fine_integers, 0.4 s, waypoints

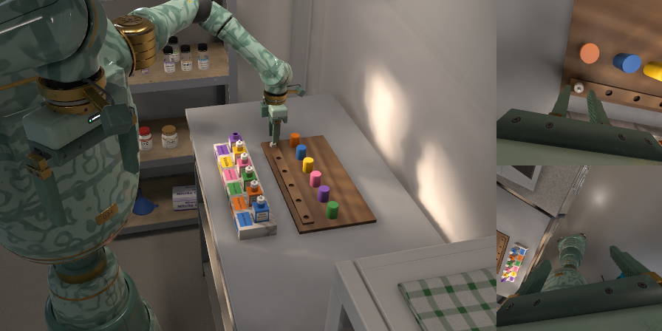R 409 -202 500, 0 0 -100, 0 -100 0, 110. L 196 628 58, 0 -1 -100, 71 -71 1, 31. Base. Camera 822 -502 879, -44 68 -59, 84 54 0
40860,-20157,49975,31410,5,-20,11000,19588,62774,5755,28954,11986,0,3107,0,0,0

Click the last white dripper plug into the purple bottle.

40825,-20203,49971,31415,-1,-22,11000,19442,62718,3259,28968,12010,45,3107,4,-3,-2
